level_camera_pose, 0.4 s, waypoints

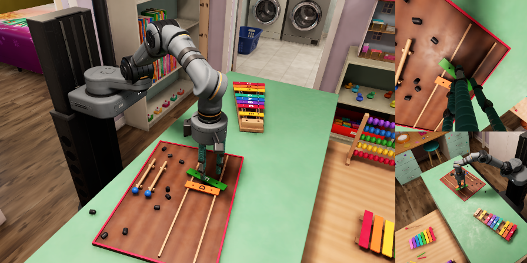R 44 613 654, 2 100 2, 55 -3 84, 47. Base. Camera 665, 1 58 81, 100 -2 0
R511653413502600502555497584047 B500500500

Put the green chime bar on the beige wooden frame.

R511655413514597519555476580047
